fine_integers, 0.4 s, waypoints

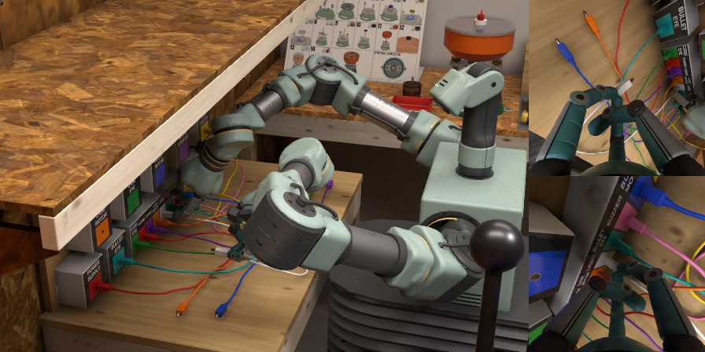R 628 -3 41, 56 -1 -83, -83 2 -56, 15, tips 0 28 101, 7 5 145, -8 6 144. L 432 189 81, 59 0 -81, 81 0 59, 13, tips 0 -28 100, 7 -3 143, -7 -4 143. Base. Camera -32 1433 846, 28 -86 -42, -95 -30 -1
62788,-272,4103,-18577,19119,-5822,1483,0,2831,10058,688,464,14460,-787,554,14444,43200,18917,8121,18538,18612,6037,1319,0,-2796,10046,707,-326,14325,-713,-372,14320,0,0,0

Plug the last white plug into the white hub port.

63978,-519,4061,-18508,19091,-5894,328,0,2827,9960,-152,-227,13850,-132,-18,14052,43275,18915,8070,18550,18619,6026,0,0,-2801,10039,-305,-52,13732,224,-219,13820,-12,2,0
